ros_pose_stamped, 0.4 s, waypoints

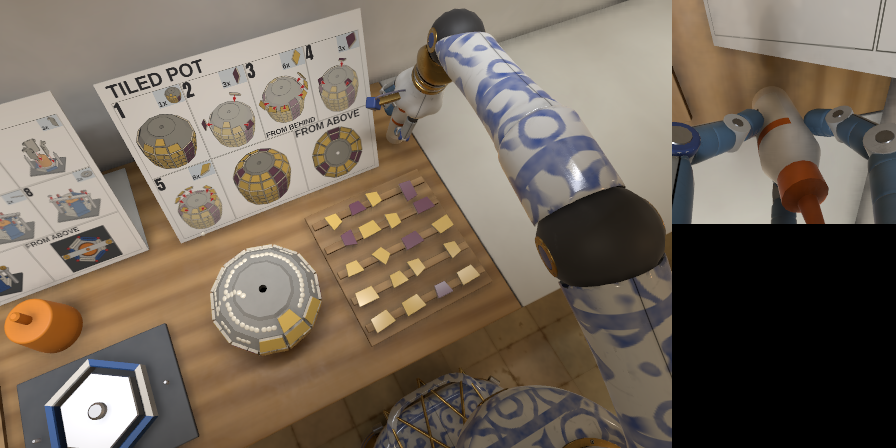R 738 -64 88, 26 -3 -97, 80 -56 23, 33, tips 0 -25 146, 21 12 146, -21 12 146. Base. Camera 355 304 713, 34 -22 -91, -44 -90 5
pose: {position: {x: 0.7383, y: -0.0644, z: 0.0881}, orientation: {x: 0.876, y: 0.464, z: 0.106, w: 0.075}}
gripper: {position: 0.0330}
thumb: {thumb_x: 0.0000, thumb_y: -0.0248, thumb_z: 0.1464}
index: {index_x: 0.0214, index_y: 0.0123, index_z: 0.1464}
middle: {middle_x: -0.0210, middle_y: 0.0119, middle_z: 0.1461}
base: {forward: 0.0000, left: 0.0000, turn_left: 0.000}

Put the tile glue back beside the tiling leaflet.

pose: {position: {x: 0.7383, y: -0.0644, z: 0.0822}, orientation: {x: 0.876, y: 0.464, z: 0.100, w: 0.077}}
gripper: {position: 0.0184}
thumb: {thumb_x: 0.0000, thumb_y: -0.0129, thumb_z: 0.1416}
index: {index_x: 0.0090, index_y: 0.0037, index_z: 0.1410}
middle: {middle_x: -0.0087, middle_y: 0.0034, middle_z: 0.1401}
base: {forward: 0.0000, left: -0.0001, turn_left: 0.000}
